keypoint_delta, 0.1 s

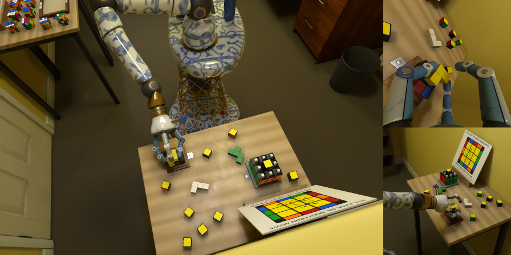R -129 790 305, 24 47 -85, -79 -42 -46, 42, tips 0 -30 146, 23 13 146, -26 15 147. Camera 879, -6 88 47, 100 7 0

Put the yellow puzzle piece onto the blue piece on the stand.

R500502499488498496512512509t500504499i500500500m504495498
